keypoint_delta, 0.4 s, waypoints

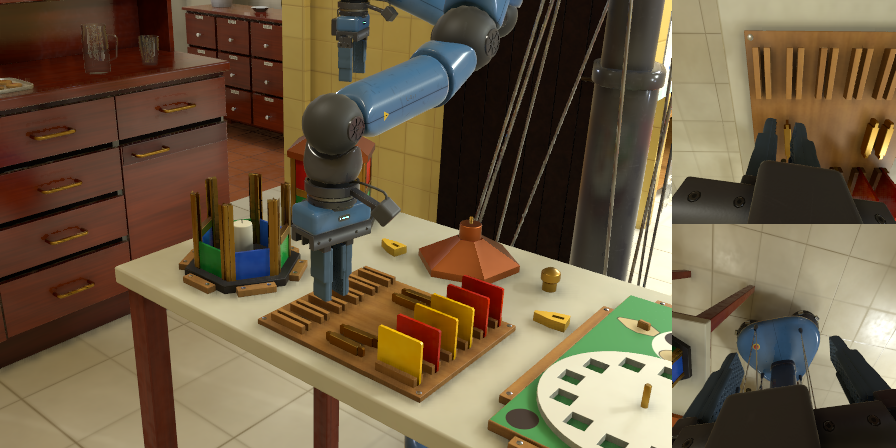R 40 321 1689, 0 100 0, 31 0 95, 94. L -1 459 904, 0 100 0, 78 0 62, 18. Base. Camera 526, 0 38 93, 100 -1 0

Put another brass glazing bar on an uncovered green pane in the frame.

R500500500 L519533455496499501504499492 B500500500
